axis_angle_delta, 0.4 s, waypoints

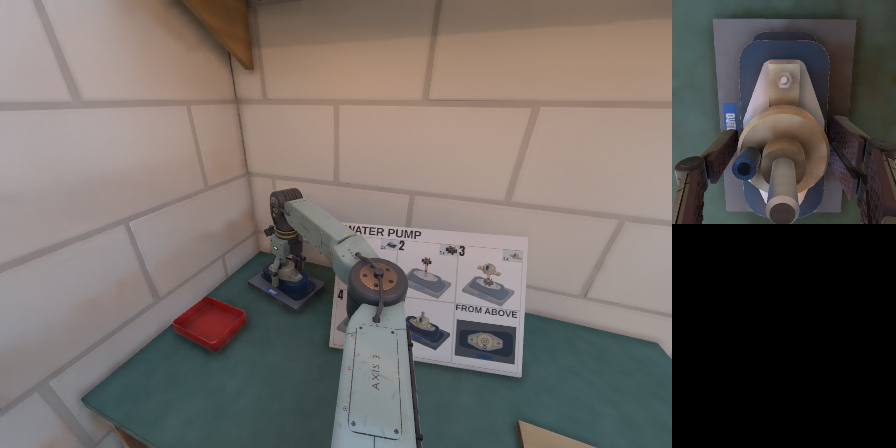R 899 123 51, 6 9 -99, 79 -61 -1, 84. Base. Camera 248 -3 543, 90 -3 -44, -4 -100 0

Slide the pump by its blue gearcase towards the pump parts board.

position: 0.0 0.0 0.0; rotation: -1.00 0.06 -0.03 0.5; gripper: 4.0
base: 0.0 0.0 0.0
